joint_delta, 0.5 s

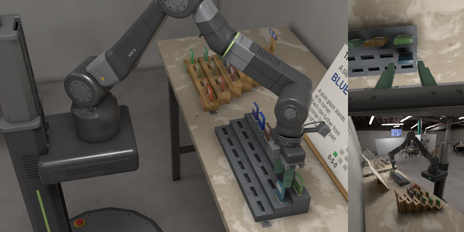R joints 34 50 68 0 62 -34, 517 -387 946, 0 0 -100, 1 -100 0, 45. Torso joints 487. Base. Camera 89 -1206 1802, 14 79 -59, 98 -20 -3

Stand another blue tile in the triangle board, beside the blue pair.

R498501504500495502500 B500500500
